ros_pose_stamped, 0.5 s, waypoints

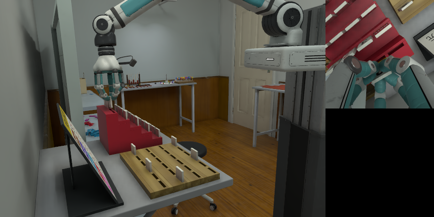R 738 76 181, -3 10 -99, 93 36 1, 12, tips 0 -13 145, 12 -6 145, 8 13 146, -8 13 146, -12 -6 146. Camera 596 968 324, -5 -98 -22, -100 6 -3
pose: {position: {x: 0.7385, y: 0.0760, z: 0.1808}, orientation: {x: -0.563, y: -0.825, z: -0.036, w: 0.040}}
gripper: {position: 0.0124}
thumb: {thumb_x: 0.0000, thumb_y: -0.0128, thumb_z: 0.1449}
index: {index_x: 0.0124, index_y: -0.0062, index_z: 0.1455}
middle: {middle_x: 0.0079, middle_y: 0.0126, middle_z: 0.1459}
ring: {ring_x: -0.0080, ring_y: 0.0126, ring_z: 0.1459}
little: {little_x: -0.0120, little_y: -0.0060, little_z: 0.1457}

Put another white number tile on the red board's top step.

pose: {position: {x: 0.7410, y: 0.0697, z: 0.1684}, orientation: {x: -0.563, y: -0.825, z: -0.037, w: 0.040}}
gripper: {position: 0.0000}
thumb: {thumb_x: 0.0000, thumb_y: -0.0124, thumb_z: 0.1447}
index: {index_x: 0.0109, index_y: -0.0038, index_z: 0.1437}
middle: {middle_x: 0.0060, middle_y: 0.0091, middle_z: 0.1439}
ring: {ring_x: -0.0059, ring_y: 0.0090, ring_z: 0.1440}
little: {little_x: -0.0095, little_y: -0.0027, little_z: 0.1438}
